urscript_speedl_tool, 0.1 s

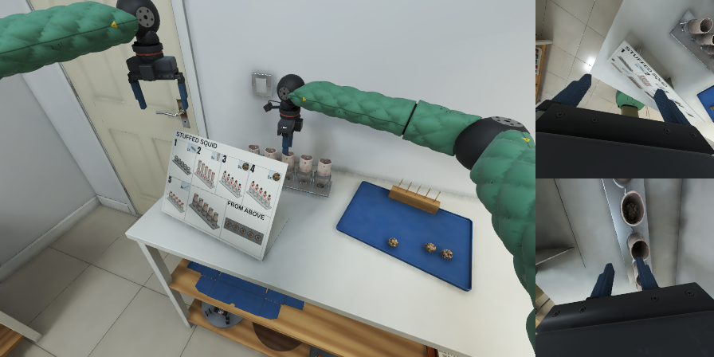R 72 455 736, 0 100 1, 34 -1 94, 39. L -296 262 653, 0 100 0, 100 0 0, 110. Base. Camera 637, 0 63 77, 100 0 0

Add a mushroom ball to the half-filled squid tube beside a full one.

speedl(in_tool([-0.213, -0.091, 0.006, 0.00, 0.00, 0.00]), a=5) # right
rq_move(162) # right
speedl(in_tool([0.000, -0.004, 0.001, 0.00, 0.00, 0.00]), a=5) # left
rq_move(0) # left
set_base([0.000, 0.000, 0.00])
